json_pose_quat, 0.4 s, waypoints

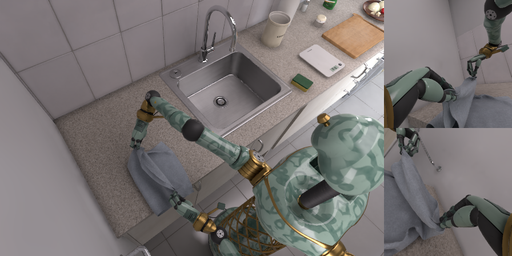R 336 -520 1024, 29 3 -96, 83 49 27, 0, tips 12 35 106, 19 42 106, 3 41 106. L 320 -284 1000, -8 -86 -50, -63 43 -64, 0, tips 12 -34 106, 17 -44 106, 3 -42 106. Camera 453 -81 1867, -35 -39 -85, -80 60 5
{"right": {"position": [0.336, -0.520, 1.024], "rotation": [0.119, 0.495, 0.856, 0.089], "gripper": 0.000, "thumb": [0.012, 0.035, 0.106], "index": [0.019, 0.042, 0.106], "middle": [0.003, 0.041, 0.106]}, "left": {"position": [0.320, -0.284, 1.000], "rotation": [0.203, 0.273, -0.821, 0.459], "gripper": 0.000, "thumb": [0.012, -0.034, 0.106], "index": [0.017, -0.044, 0.106], "middle": [0.003, -0.042, 0.106]}}

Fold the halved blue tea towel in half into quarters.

{"right": {"position": [0.310, -0.520, 0.997], "rotation": [0.116, 0.423, 0.898, 0.048], "thumb": [0.014, 0.052, 0.100], "index": [0.017, 0.032, 0.102], "middle": [0.004, 0.036, 0.103]}, "left": {"position": [0.294, -0.284, 0.974], "rotation": [0.093, 0.194, -0.860, 0.464], "thumb": [0.014, -0.049, 0.100], "index": [0.017, -0.034, 0.102], "middle": [0.004, -0.037, 0.104]}}
